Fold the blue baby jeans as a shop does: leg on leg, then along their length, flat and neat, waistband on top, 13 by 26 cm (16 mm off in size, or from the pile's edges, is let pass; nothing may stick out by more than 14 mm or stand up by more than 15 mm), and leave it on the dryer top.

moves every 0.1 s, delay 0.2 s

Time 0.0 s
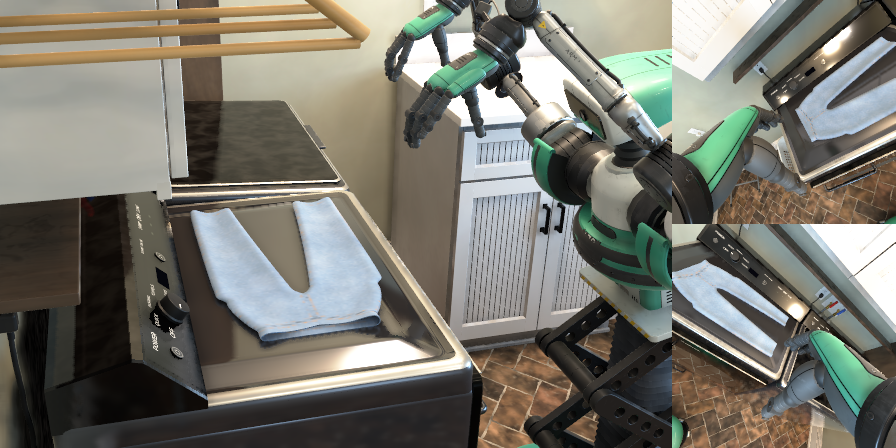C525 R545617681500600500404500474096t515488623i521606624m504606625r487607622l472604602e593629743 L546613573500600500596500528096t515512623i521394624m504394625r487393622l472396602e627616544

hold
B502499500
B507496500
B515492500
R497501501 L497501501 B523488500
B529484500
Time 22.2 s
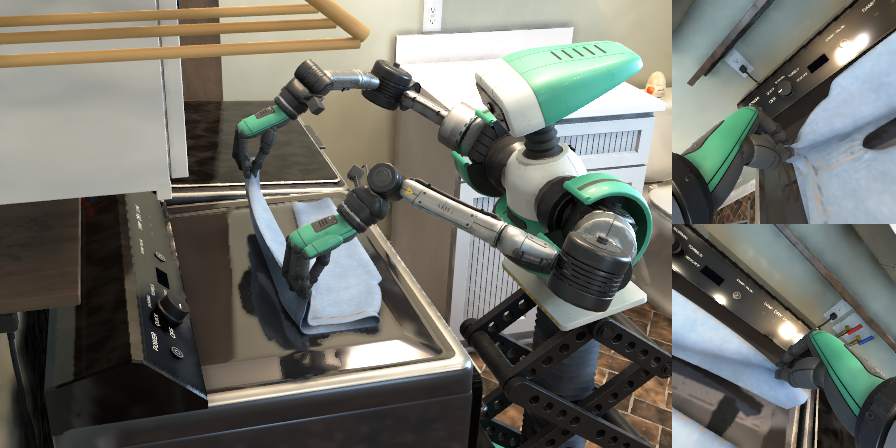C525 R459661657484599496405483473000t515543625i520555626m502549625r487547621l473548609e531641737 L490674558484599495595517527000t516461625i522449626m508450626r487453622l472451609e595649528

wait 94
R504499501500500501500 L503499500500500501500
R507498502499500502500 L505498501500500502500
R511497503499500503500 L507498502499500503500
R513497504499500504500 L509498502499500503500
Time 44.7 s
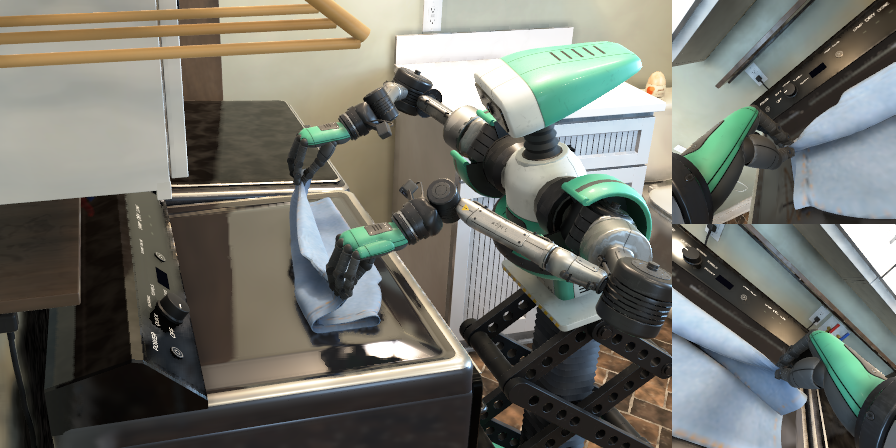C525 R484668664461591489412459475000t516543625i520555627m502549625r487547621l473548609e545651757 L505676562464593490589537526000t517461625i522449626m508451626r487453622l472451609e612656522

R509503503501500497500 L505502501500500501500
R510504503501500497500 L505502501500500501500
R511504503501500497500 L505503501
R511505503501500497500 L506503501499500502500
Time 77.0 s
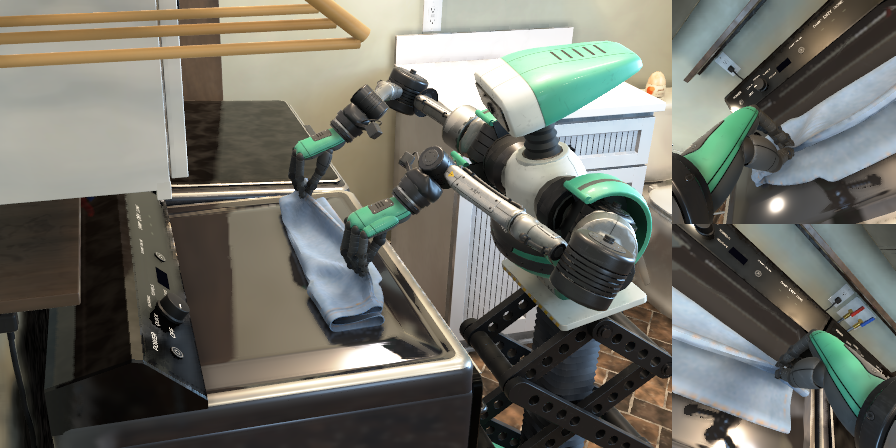C525 R486675665481598495406480473000t515543625i520555627m502549625r487547621l473548609e542649755 L513678586484599496595517527000t516462624i522450626m508451625r488453622l473451609e596648527

R496487498498500505500 L496487499499500503500
R495487498499500505500 L496488498499500503500
R495488499499500505500 L495489498499500503500
R495489498499500504500 L494490498499500503500
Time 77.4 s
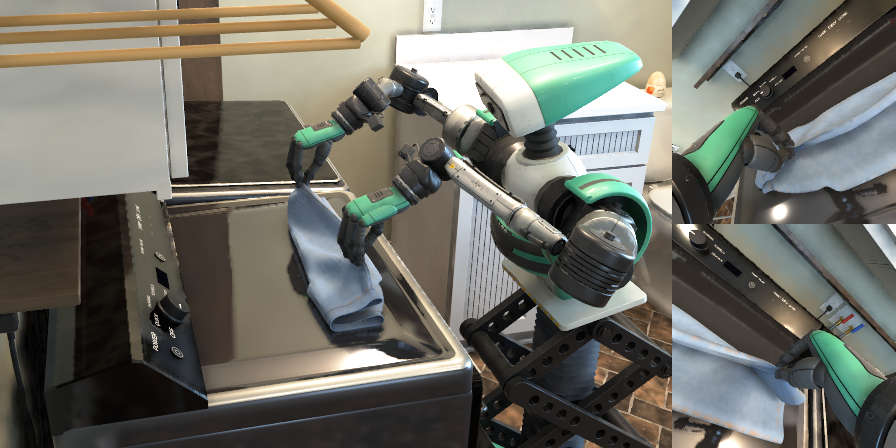C525 R484669664474596492407473474000t515543625i520555627m502549625r487547621l473548609e542649755 L511672586480598494594521527000t516462624i522450626m508451625r488453622l473451609e596646528

R495490498498500504500 L494490499499500503500e500494502
R495491498499500504500 L494490499499500503500
R495492499499500504500 L494491499500500503500
R496493499499500504500 L494493498500500503500
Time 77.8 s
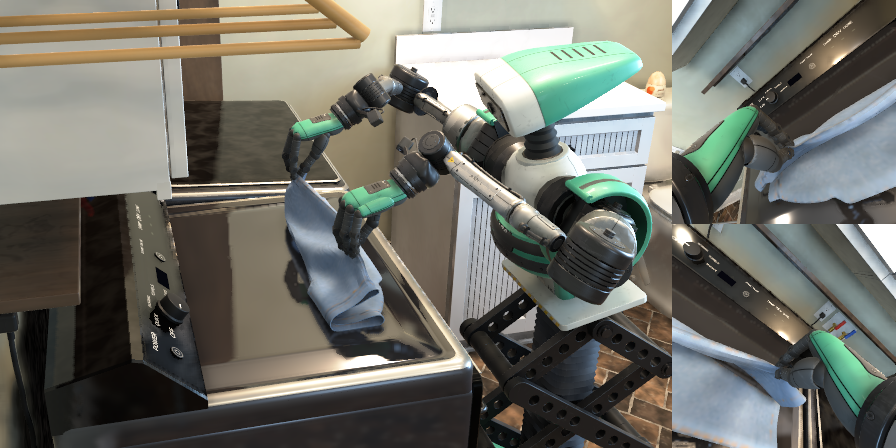C525 R482664663468594491409467474000t515543625i520555627m502549625r487547621l473548609e542648754 L508668585475597493593526526000t516462624i522450626m508451625r488453622l473451609e595644529

R496494498498500504500 L494494498499500503500
R496495498499500503500 L495495498
R497496499499500503500 L496495499499500502500
R497497500 L496496499
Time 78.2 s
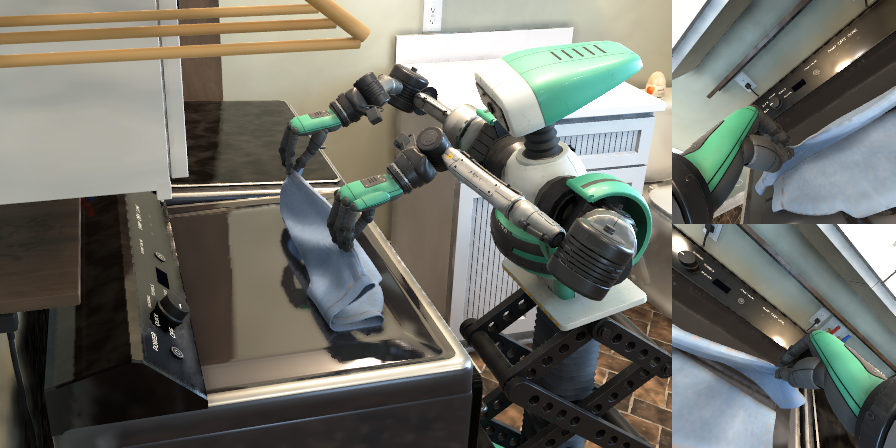C525 R480662662464593489411462475000t515543625i520555627m502549625r487547621l473548609e542648754 L506665584472596492592529526000t516462624i522450626m508451625r488453622l473451609e595644529

L498497499500500501500
R499499500500500501500
hold
hold
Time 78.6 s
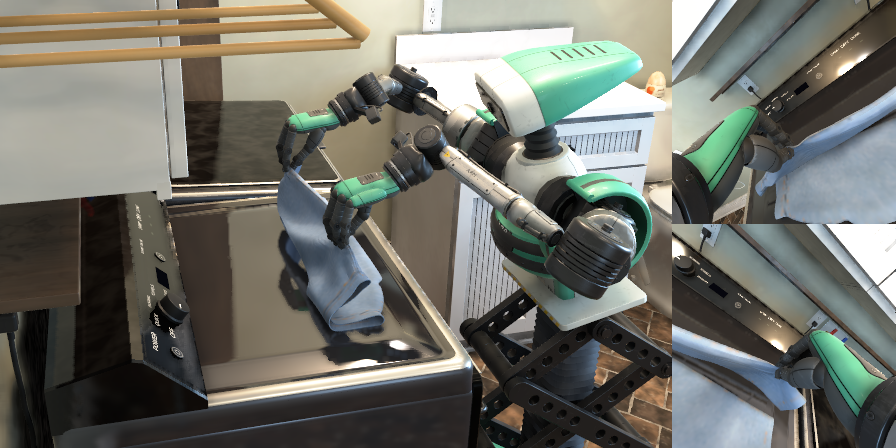C525 R478661662461591488412459475000t515543625i520555627m502549625r487547621l473548609e542648754 L504664584470595491591531526000t516462624i522450626m508451625r488453622l473451609e594644529

R501500500
hold
hold
hold
hold
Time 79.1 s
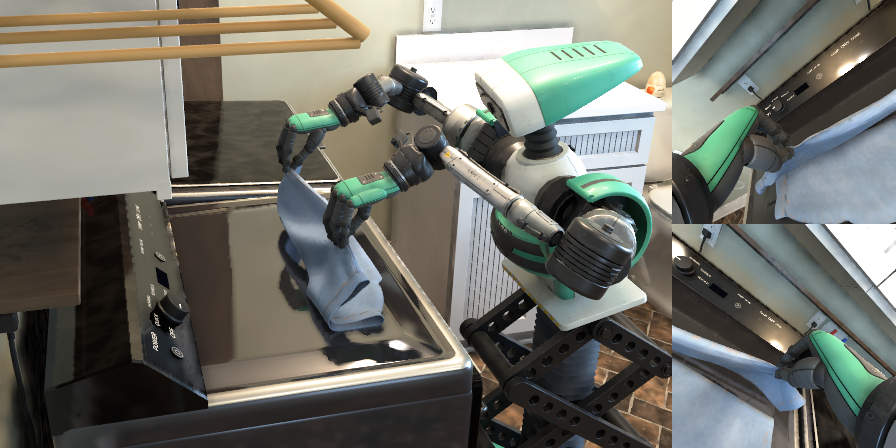C525 R479661662461591488412459475000t515543625i520555627m502549625r487547621l473548609e542648754 L504664584470595491591531526000t516462624i522450626m508451625r488453622l473451609e594644529

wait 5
R502501501 L502501501
R503502501500500499500 L504502502
R505504502 L506503502500500499500
R506504502 L506503502
R506505502501500499500 L507504501
R506505502 L507505501500500499500
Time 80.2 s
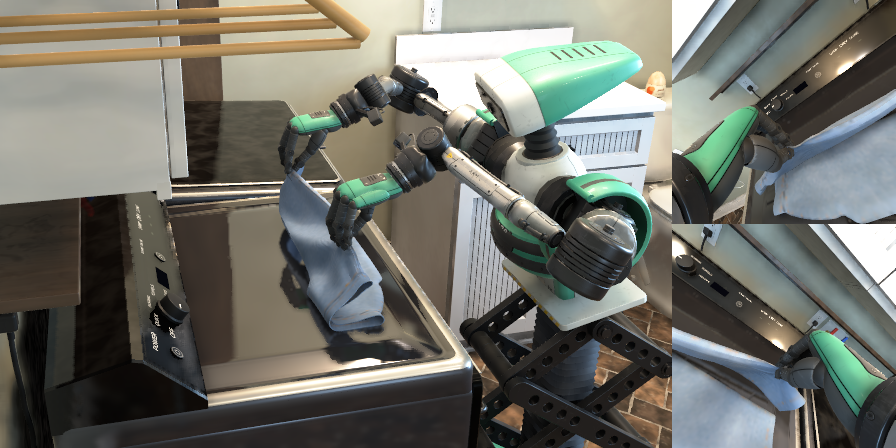C525 R480662662461591488412460475000t515543625i520555627m502549625r487547621l473548609e542648754 L506665584471595492592530526000t516462624i522450626m508451625r488453622l473451609e595644529

R506506502 L507506501
R506506502500500499500 L507506502501500499500
R505506502500500498500e504498502 L507506502501500499500
R504505501 L506505502500500499500
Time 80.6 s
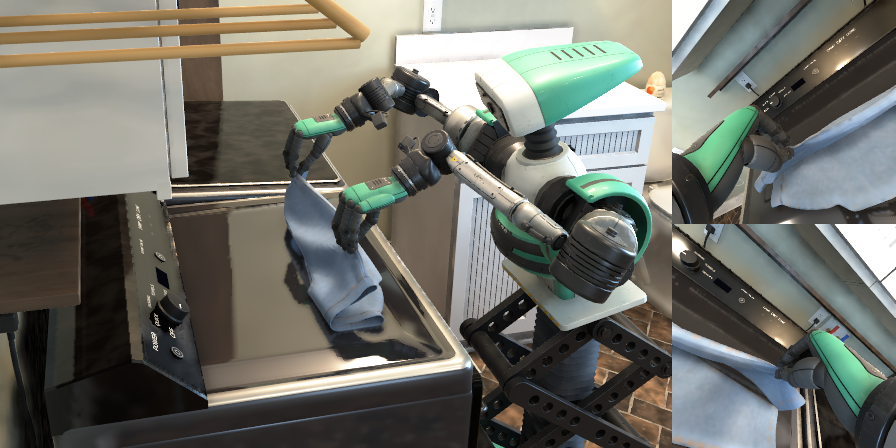C525 R482664663462592489412461475000t515543625i520555627m502549625r487547621l473548609e543649756 L508667585472596492592530526000t516462624i522450626m508451625r488453622l473451609e596645528

R504505501 L505505501500500499500
R503503501501500499500 L504503501500500499500
R502502501
R501500500500500500500
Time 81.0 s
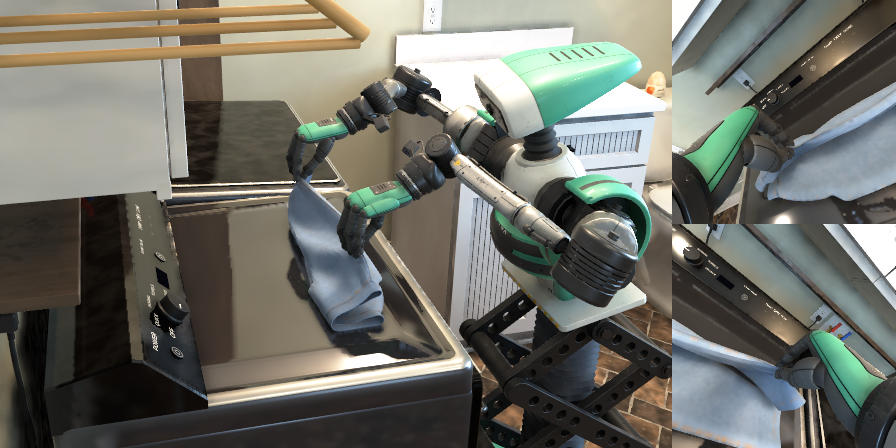C525 R484667664464593489411462475000t515543625i520555627m502549625r487547621l473548609e544649756 L510669586473596492592528526000t516462624i522450626m508451625r488453622l473451609e597646528

hold
hold
hold
hold
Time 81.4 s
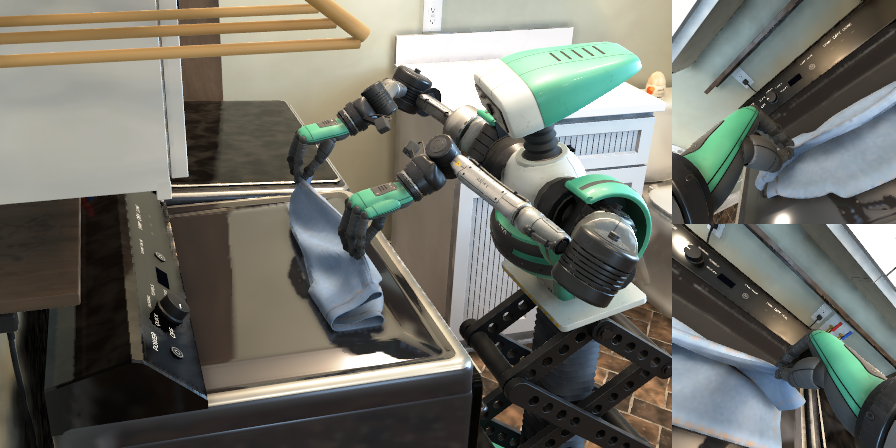C525 R484667664464593490411463475000t515543625i520555627m502549625r487547621l473548609e544649757 L511670586473596492592528526000t516462624i522450626m508451625r488453622l473451609e597646528

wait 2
R500499501500497500500 L500500500500502500500
R499498501500494500500 L501500500500503500500
R498497501500490500500 L501500500500504500500e506500498
R499498500500488500500 L501499500500505501500e507500498
R499499501499487501500 L501499500500506501500
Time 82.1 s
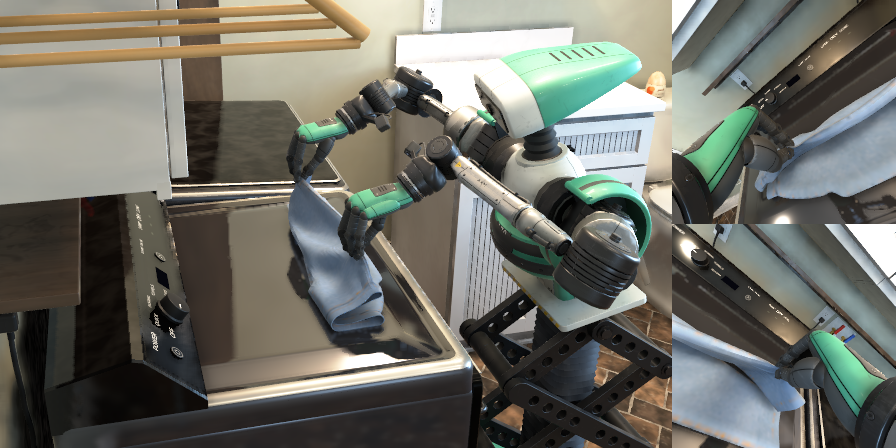C525 R484667664465593488412463470000t515543625i520555627m502549625r487547621l473548609e545650757 L511670586473596493593527524000t516462624i522450626m508451625r488453622l473451609e597647527

R498499501499487501500 L501500500500506500500
R498500501500487500500 L500501500500506500500
R498500500500488500500 L500500500500506500500
R499501500500490500500 L501500499500505500500
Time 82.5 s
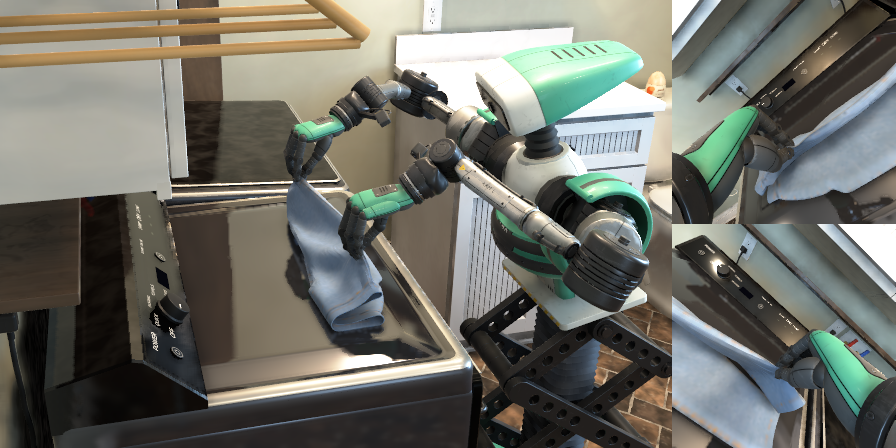C525 R483666664467593482419462455000t515543625i520555627m502549625r487547621l473548609e549653761 L511670586472596495595528516000t516462624i522450626m508451625r488453622l473451609e600647526

R499500500500491500500 L501500499500504500500
hold
hold
hold
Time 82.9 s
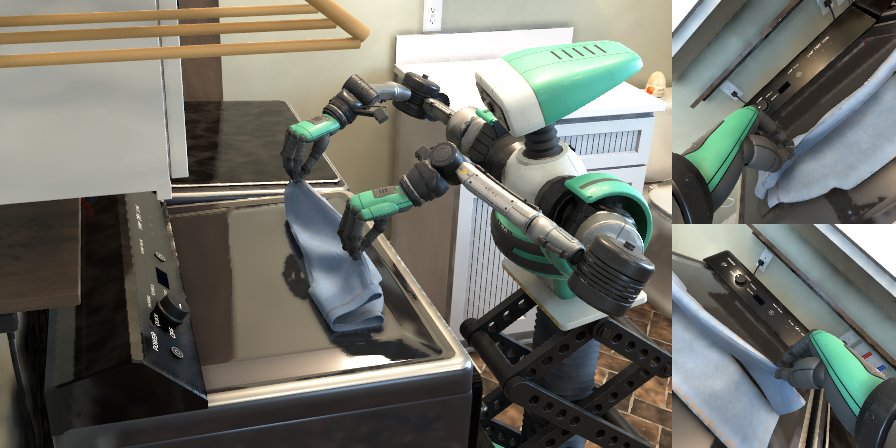C525 R483667663470593478427463443000t515543625i520555627m502549625r487547621l473548609e550655762 L511670586472596497595528510000t516462624i522450626m508451625r488453622l473451609e602649525

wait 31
R502501501 L501501501
R503503501 L502502501
R505504502 L502503501
R505504502 L502504500
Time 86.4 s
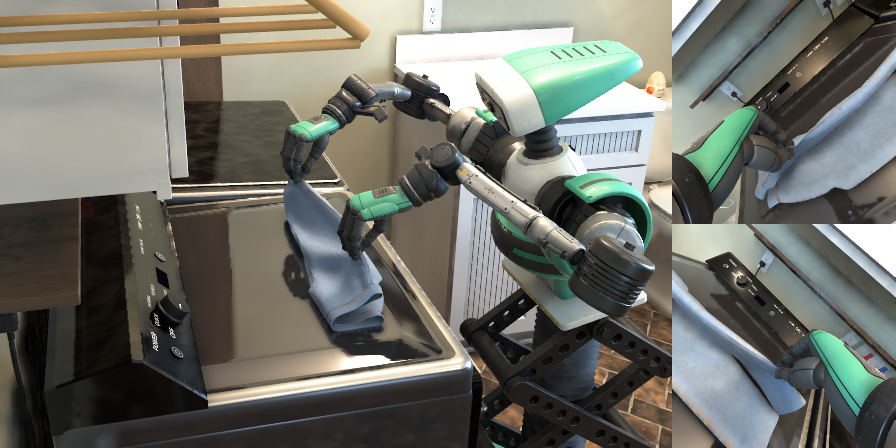C525 R483667664470593478427463443000t515543625i520555627m502549625r487547621l473548609e551655762 L511670586472596497595528510000t516462624i522450626m508451625r488453622l473451609e602649525

R506505502 L502505501
R505506501 L503506501
R506506501 L503506501
R506507502 L503506500
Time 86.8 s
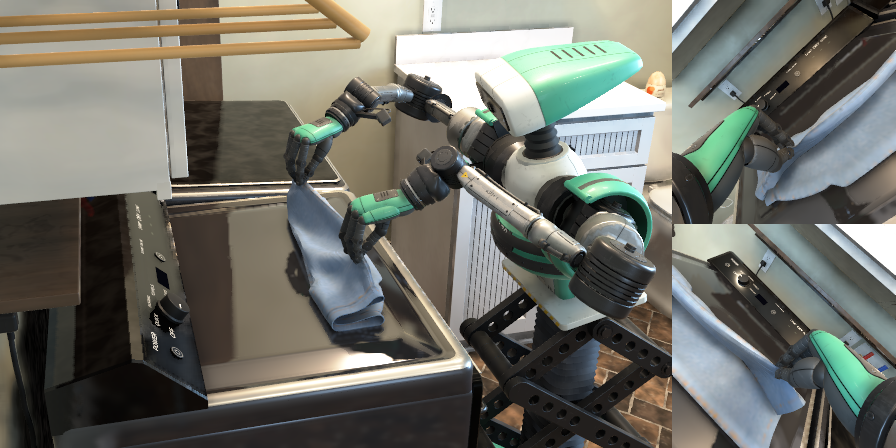C525 R485669664470593478427463443000t515543625i520555627m502549625r487547621l473548609e552656763 L512672586472596497595528510000t516462624i522450626m508451625r488453622l473451609e603650525

R506507502 L503506500
R506508502 L503507501
R507508501499499500500 L503507501
R506508502 L502508501
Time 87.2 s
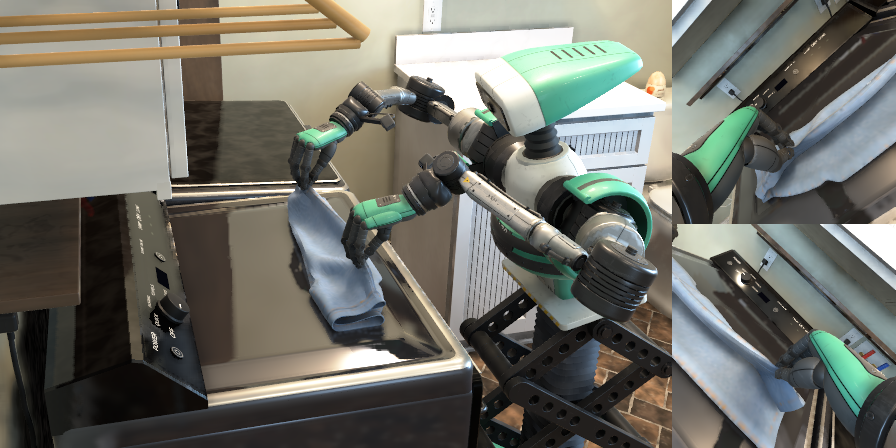C525 R487672665470593478426463443000t515543625i520555627m502549625r487547621l473548609e554658765 L513675586472596497595528510000t516462624i522450626m508451625r488453622l473451609e603651525

R506509502 L502507501
R506509502 L502507501
R505509501 L503507500
R505508501 L502507500
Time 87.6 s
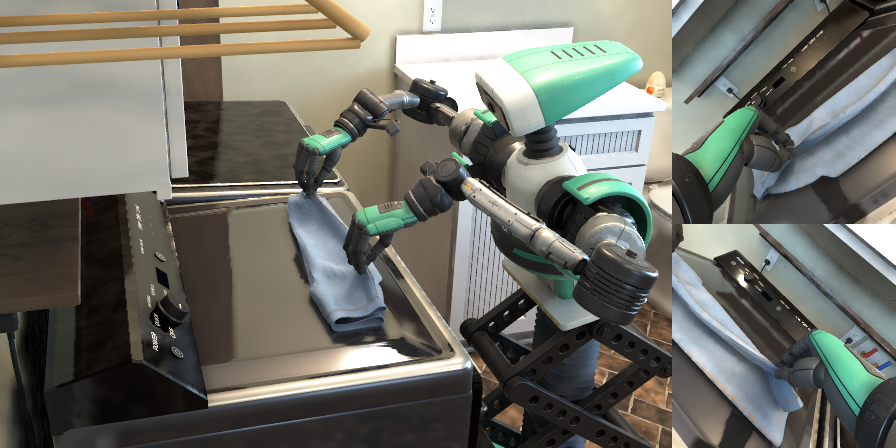C525 R489675666470593477427462443000t515543625i520555627m502549625r487547621l473548609e556660766 L514678587472596497595528510000t516462624i522450626m508451625r488453622l473451609e604652524

R505508501 L502506500
R505508501 L501506501
R504508501 L502506501500501499500
R503508501 L501506501
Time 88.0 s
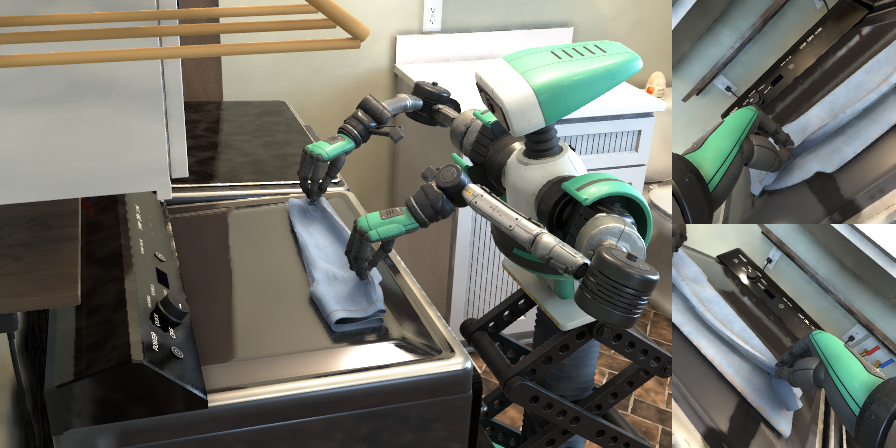C525 R491679666470593477427462443000t515543625i520555627m502549625r487547621l473548609e558661767 L514681587472596497595528510000t516462624i522450626m508451625r488453622l473451609e604653524

R503507501 L501505500
R502505501 L501504500
L501502500
R501501500
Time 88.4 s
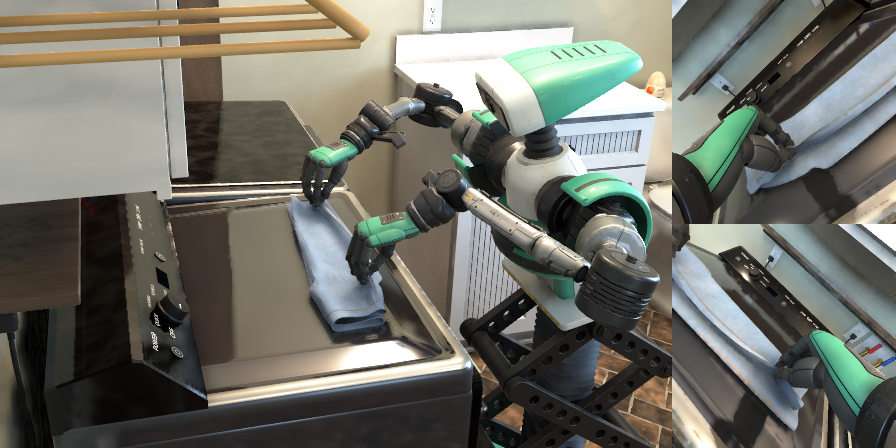C525 R492682667470593477427462443000t515543625i520555627m502549625r487547621l473548609e560662768 L515683587473596497596527509000t516462624i522450626m508451625r488453622l473451609e605654524

hold
R500500500
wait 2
R500499500t504537481i499478490l499501500 Lt503467484m497510495
Rt502523489i500488494m502498497r499507502l498506501 L500499500t502479491i498509496m497502498r499493501l498493501
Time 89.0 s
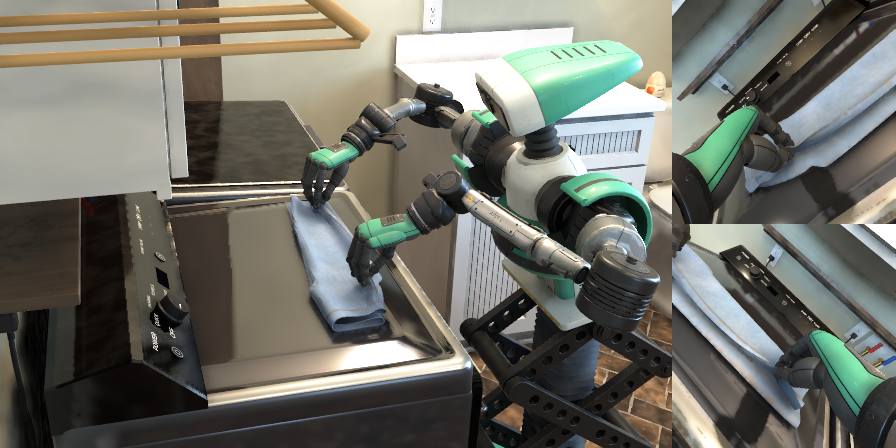C525 R493683667470593477427462443000t515543625i520555627m502549625r487547621l473548609e560663768 L515684587473596497596527509000t516462624i522450626m508451625r488453622l473451609e605654524

R501498500t500495498i500507499m502514500r499518502l497520502 L500498500t500503498i499490500m498486500r499481501l497482502
R501497500t500480500i500517500m501525501r500527501l500526500 L501497500t499520501i500477500m499477501r499474500l499475501
R501497500t499472500i500521499m501520500r500519499 L501497500t499525501i499478499m499479500r500481500
R501497501t499476500i500516499m501515499r501509498 L502497500i499481499m499486499r501492499
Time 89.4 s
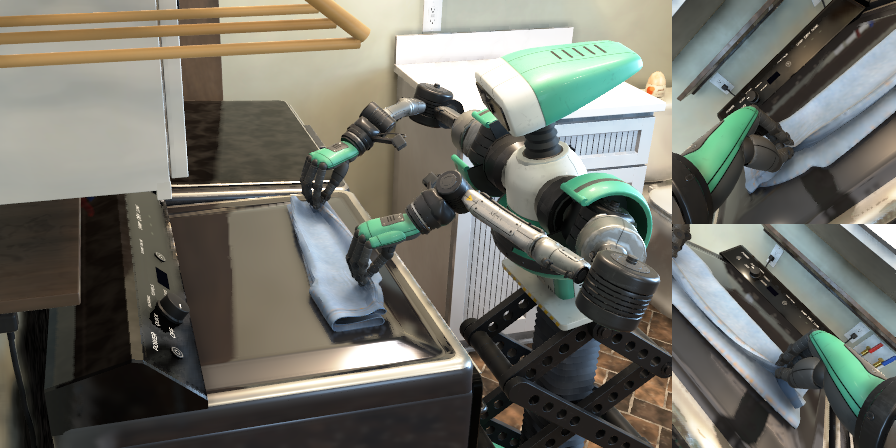C525 R493683667470593477427462443000t516544624i521558626m503553625r487555623l471556611e560662768 L515684587473596497596527509000t516460623i522447626m505448625r487446623l471443610e605654524

R502497501t499488499i500507499m501507499r501506499l501506499 L502497500t500508500i499492499m500492499r501494499l502493498
R502496501t500497500i500501500 L502496500m500495500
R501494500501501499500 L501494500500501500500l501497499
R501492500501502498500 L501492500500503499500i500501501
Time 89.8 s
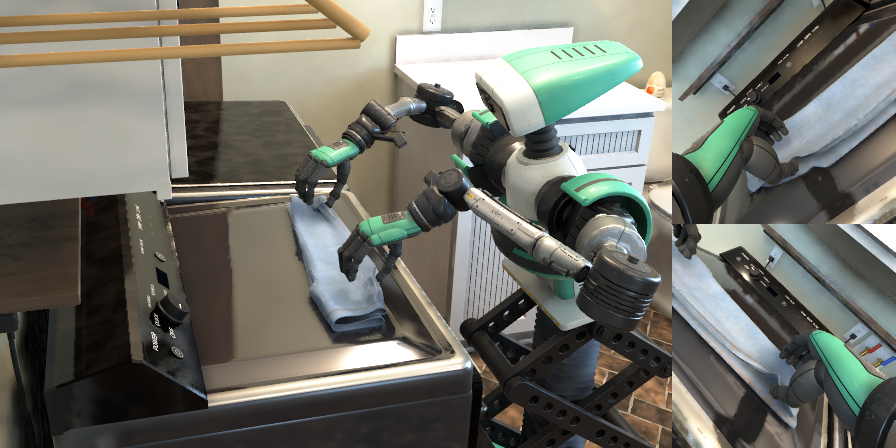C525 R493682667470593477427462443045t515517624i521578625m504576625r487574621l472577609e561662768 L516682587473596497596527509044t515484624i521423625m504425625r487427622l472424610e605654524

R501491501501503498500 L501491499500505498500t500499500r500499500
R501490502502503497500 L501490497500506497500
R501489503503503497500 L502489495500507497500
R501487504503503497500 L502487493500507497500
